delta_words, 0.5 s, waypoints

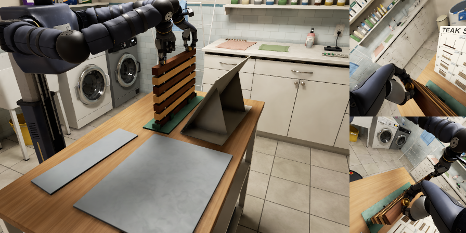R -54 257 995, 0 100 0, 2 0 100, 18, tips 15 31 124, 23 65 125, 6 63 125, -10 41 64, -21 40 58. L 70 257 1246, 0 100 0, -73 0 -68, 18, tips 15 -30 124, 23 -62 125, 6 -63 125, -10 -40 62, -21 -39 56. Base. Camera 550, -1 46 89, 100 1 0

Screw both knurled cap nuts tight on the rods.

R right 0 tipnear 1 cw 35 close 15t501510497i500495499m500495498r500500494l501500497 L away 1 cw 36 close 15t501487496i499504499m500506498r500499494l500499496
